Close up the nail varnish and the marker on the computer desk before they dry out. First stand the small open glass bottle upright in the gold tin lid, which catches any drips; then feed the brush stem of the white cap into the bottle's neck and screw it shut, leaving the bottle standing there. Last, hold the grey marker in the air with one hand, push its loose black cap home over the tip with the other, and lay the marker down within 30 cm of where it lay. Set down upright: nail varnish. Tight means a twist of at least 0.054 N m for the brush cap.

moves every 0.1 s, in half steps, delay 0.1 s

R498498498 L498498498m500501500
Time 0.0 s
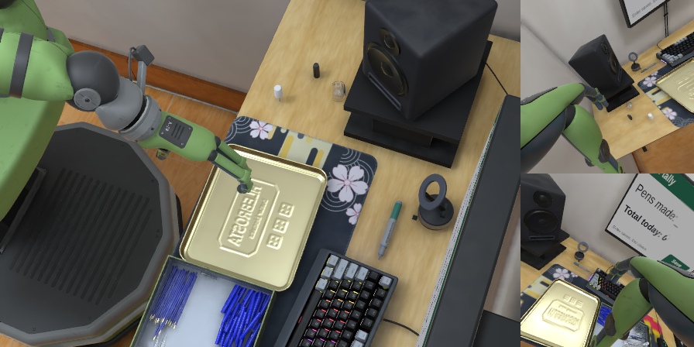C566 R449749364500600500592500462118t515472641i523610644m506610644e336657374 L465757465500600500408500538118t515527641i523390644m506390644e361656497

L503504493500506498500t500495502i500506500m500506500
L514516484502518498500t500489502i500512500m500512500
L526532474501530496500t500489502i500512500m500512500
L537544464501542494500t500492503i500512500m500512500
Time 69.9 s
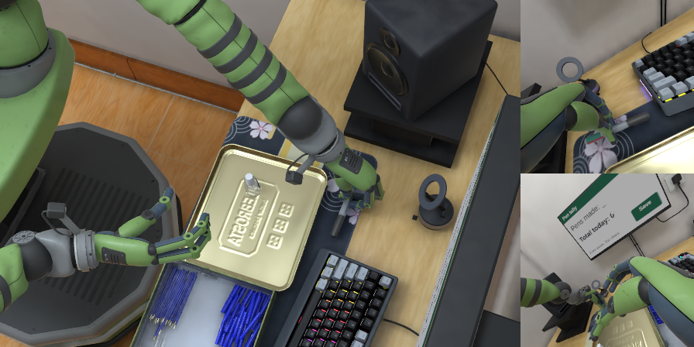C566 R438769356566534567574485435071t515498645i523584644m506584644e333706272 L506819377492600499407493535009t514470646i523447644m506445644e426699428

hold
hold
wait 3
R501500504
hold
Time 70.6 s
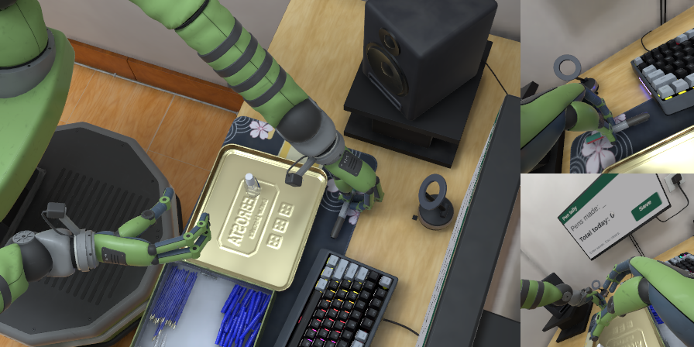C566 R439769356566534567574485435071t515498645i523584644m506584644e334706272 L506820377493600499407494535009t514470646i523447644m506445644e426699427

hold
hold
Lt502481499i497514494
Lt501491500i499506498m500504499
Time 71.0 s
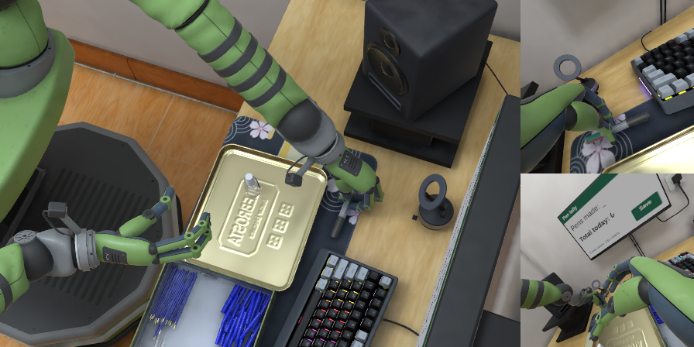C566 R439769356566534567574485435071t515498645i523584644m506584644e334706272 L506820377493600499407494535009t514470646i523447644m506445644e426699427

Lt500501500i500499500m500499500
hold
R498498502 Lt500501500i500498500m500498500
Lt500502500i500498500m500498500
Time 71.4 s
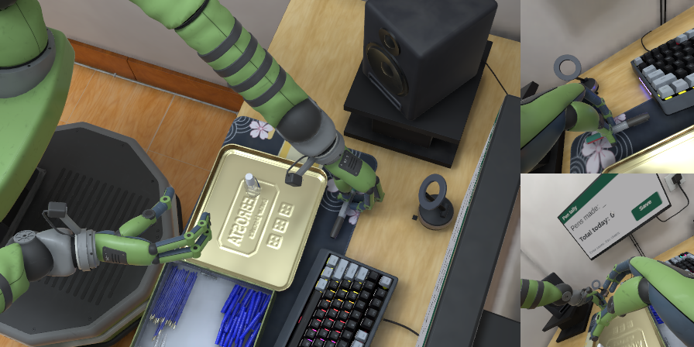C566 R439769356566534567574485435071t515498645i523584644m506584644e334706272 L505820377493600499407494535013t514472646i523445644m506444644e426699427

Lt500504500i500496500m500496500
Lt501508501i500492500m500492500
Lt501508500i500491500m500492500
Lt501507500m500493500
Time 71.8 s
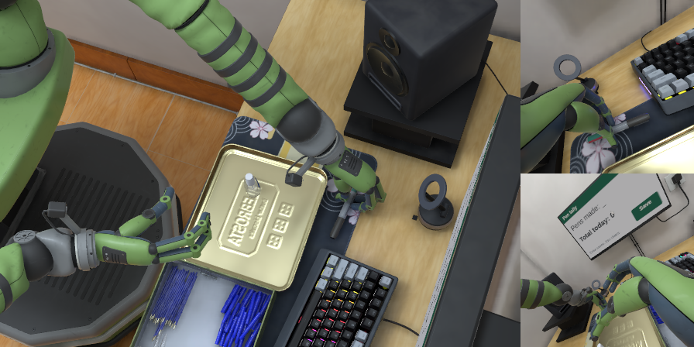C566 R439769356566534567574485435071t515498645i523584644m506584644e334706272 L505820377493600499407494535026t514479647i523439644m506437643e426699427

Lt501504500i500495500m501496500
L498486502t501500500i500499500m501501500
L498466502t500496500i500502499m500501500
L496434503t500499500i500499500m500498500
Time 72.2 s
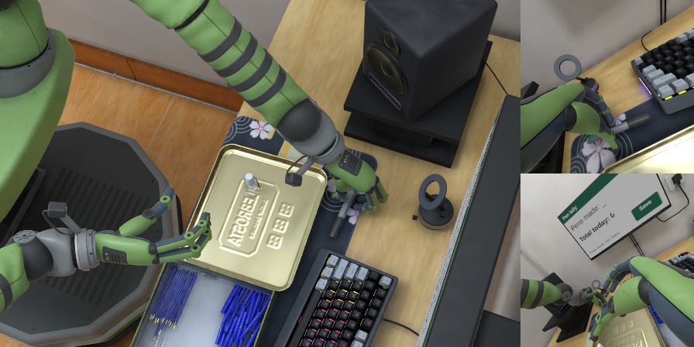C566 R439769356566534567574485435071t515498645i523584644m506584644e334706272 L506818377493600499407493535030t515481647i523436643m506436643e426698428

L489408506t500510500i500490501m500490501
L477394511499500496500t500520498i500482501m500483500
L462392520499500492500t500519498i500483500m500485500
L449396528497500490500
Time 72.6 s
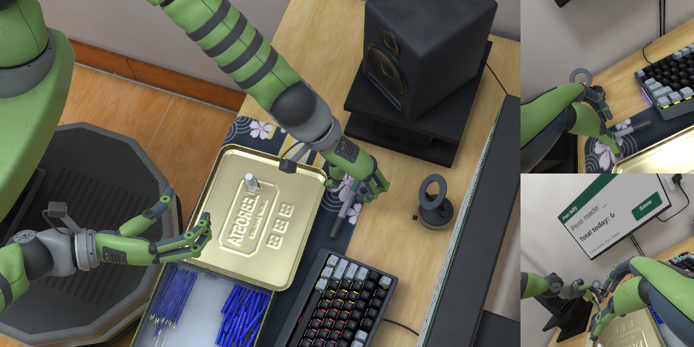C566 R439769356566534567574485435071t515498645i523584644m506584644e334706272 L503803378495600499406495535062t515497645i523421644m506420644e420688432

L437404536496500488500
L429410541496500488500
L425414541496500488500
L433426538496498488500
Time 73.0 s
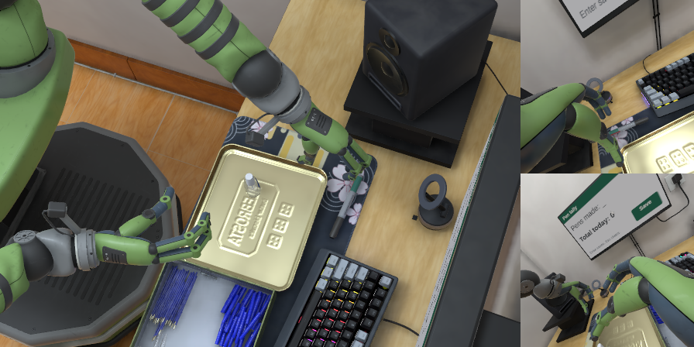C566 R439769356566534567574485435071t515498645i523584644m506584644e334707272 L493788384502600496406503535070t515501645i523417644m506417644e404673435

L446442532497498492500
L465462521497500494500
hold
L491492505
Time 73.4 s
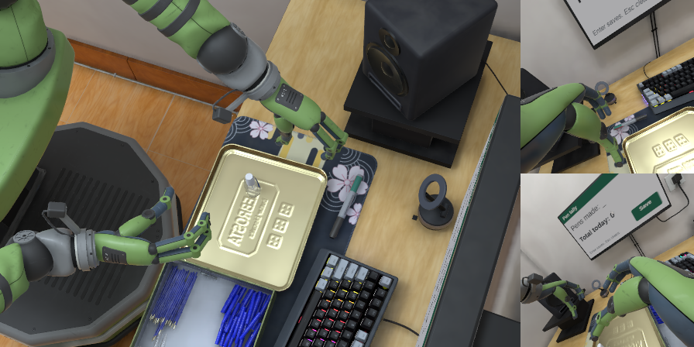C566 R439769356566534567574485435071t515498645i523584644m506584644e334707272 L486780388506600494407507535070t515502645i523417644m506417644e394666437

hold
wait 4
L500498502
L501498504
hold
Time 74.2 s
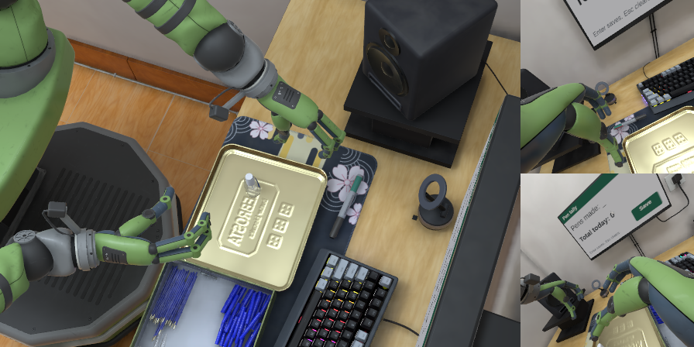C566 R439769356566534567574485435071t515498645i523584644m506584644e334706272 L486780388506600494407507535070t515502645i523417644m506417644e394666437

hold
hold
hold
hold
